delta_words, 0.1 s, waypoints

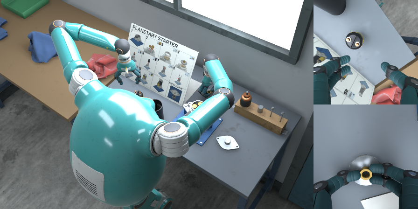R 166 1462 1244, 0 100 -1, -81 -1 -58, 14, tips 0 -17 128, 12 14 130, -12 14 130. L -242 1332 1240, 0 100 1, -99 0 -11, 62, tips 0 40 146, 12 -39 147, -12 -39 147. Base. Camera 1465, -6 78 63, 100 8 0

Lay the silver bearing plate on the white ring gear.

R up 6 close 14t500505497i500496498m500495498 L near 1 open 1t500500500i500500500m500499500 B500500500
